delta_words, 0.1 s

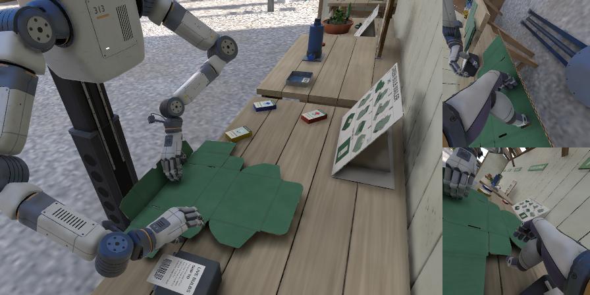R -140 633 520, 38 84 38, 59 -54 60, 50, tips 15 15 124, 21 79 125, 4 79 125, -12 79 122, -27 82 109. L -205 669 826, 28 96 2, 37 -12 92, 79, tips 15 1 124, 21 -93 125, 4 -94 125, -12 -95 122, -28 -95 107. Base. Camera 688, -4 58 82, 100 7 0

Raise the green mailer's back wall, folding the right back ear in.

R right 7 down 10 away 1 tipaway 1 cw 1 tipright 2 open 1t500500500i500500500r500500500l499500500 L right 1 down 4 away 1 tipnear 1 tipright 3 open 1t500500500i501498500m500500500r500500500l500500500 B500500500
